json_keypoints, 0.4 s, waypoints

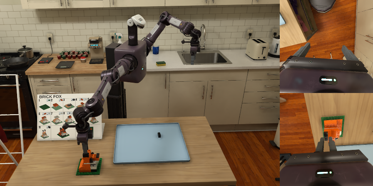R 77 -858 155, 0 0 -100, -35 94 0, 16. L 498 118 355, 0 0 -100, 0 100 0, 110. Base. Camera 674 -1755 993, -28 85 -44, 95 30 -2
{"right": {"points": [77.2, -857.3, 274.8, 83.4, -874.8, 154.8, 70.8, -840.5, 154.7]}, "left": {"points": [498.6, 117.4, 474.6, 498.3, 182.7, 354.8, 498.3, 52.7, 354.5]}, "base": [0.0, 0.0, 0.000]}

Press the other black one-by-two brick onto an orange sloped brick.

{"right": {"points": [103.4, -819.6, 290.9, 115.1, -841.1, 171.0, 91.2, -798.9, 170.9]}, "left": {"points": [498.4, 117.9, 474.4, 498.2, 183.0, 354.4, 498.2, 53.0, 354.3]}, "base": [-0.6, -0.3, 0.000]}
